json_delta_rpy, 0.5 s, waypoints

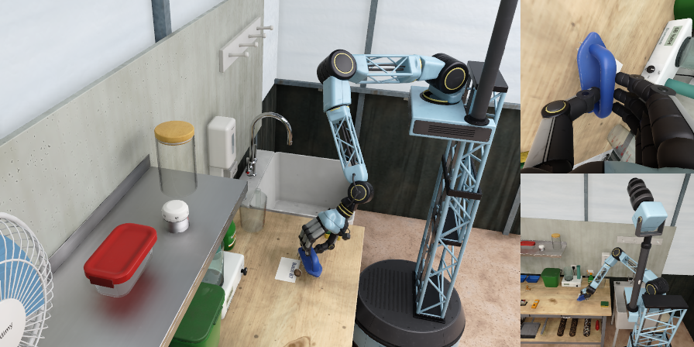R 473 624 101, 54 31 -79, 69 38 62, 19, tips 0 -22 175, 30 20 178, 0 20 178, -30 20 178. Camera 338 2002 1238, 20 -83 -51, -97 -25 2

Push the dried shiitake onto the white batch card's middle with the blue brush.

{"arm": {"position": {"x": -0.2, "y": 16.5, "z": 34.9}, "rotation": {"roll": -0.1, "pitch": -0.2, "yaw": 15.5}, "grip": 0.02, "thumb": {"thumb_x": 0.0, "thumb_y": 14.9, "thumb_z": -5.5}, "index": {"index_x": 0.0, "index_y": -9.6, "index_z": -3.1}, "middle": {"middle_x": 0.0, "middle_y": -9.6, "middle_z": -3.1}, "ring": {"ring_x": 0.0, "ring_y": -9.4, "ring_z": -2.9}}}
